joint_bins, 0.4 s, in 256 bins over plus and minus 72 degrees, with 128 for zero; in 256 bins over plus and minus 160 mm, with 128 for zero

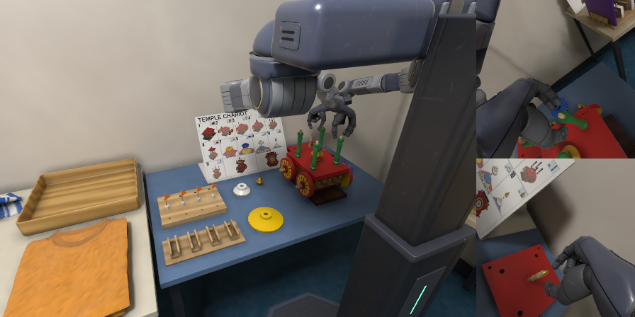R joints 44 74 -101 42 117 -43 -50, 649 -326 115, 0 1 -100, 83 56 0, 13, tips 15 27 124, 15 67 125, 6 44 74, -10 40 66, -22 39 59. L joints -6 73 -85 81 74 -55 -3, 357 -220 218, 0 -1 -100, -1 100 -1, 36, tips 15 -21 124, 24 -72 125, 6 -72 126, -10 -40 66, -22 -39 60. Torso joints 658. Base. Camera -343 458 625, 82 -30 -49, -35 -94 -2

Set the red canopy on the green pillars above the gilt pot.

123 127 127 123 127 131 134 38 128 128 128 128 128 128 128 128 128 128 128 128 128 128 128 151 130 127 151 131 122 128 97 128 128 128 128 128 128 128 128 128 128 128 128 128 128 128 129 128 128 128
